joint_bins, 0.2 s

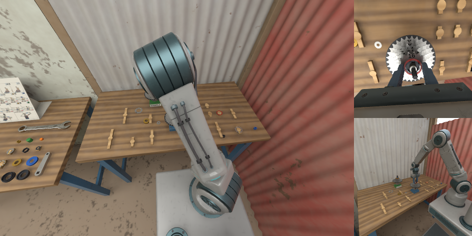R joints -47 29 -39 116 18 43 -3, 489 93 144, 1 -11 -99, 2 -99 11, 41. Torso joints 567. Base. Head -7 52. Camera -2 142 731, 61 -7 -79, -12 -99 0

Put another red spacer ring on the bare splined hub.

138 125 135 130 138 126 116 68 128 128 128 128 128 128
